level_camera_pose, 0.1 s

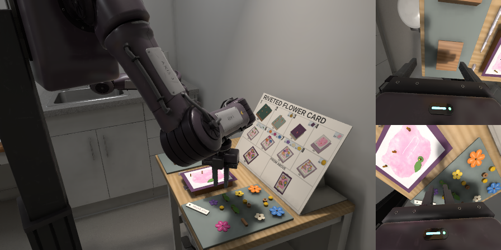R 79 501 719, 0 100 0, 94 0 -33, 23. L -57 479 1033, 0 100 0, 33 0 -94, 110. Base. Camera 567, -2 37 93, 100 6 0
R520625430500600500594500467023 L486620508500600500533500406110 B500500500

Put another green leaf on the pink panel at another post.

R522626426500600500598500481023
